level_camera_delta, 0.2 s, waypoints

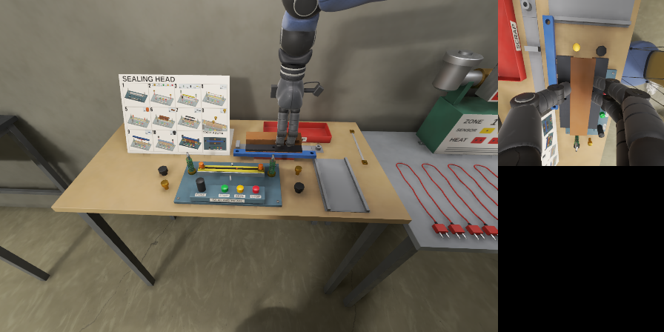R 105 385 542, -1 100 0, -5 0 -100, 33, tips 0 -28 176, 15 28 178, -15 28 178. Base. Head -4 43. Camera 573, 0 69 72, 100 0 0

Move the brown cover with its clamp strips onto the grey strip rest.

R555514497500500500485t500522491i500481494m500481494 B500500500
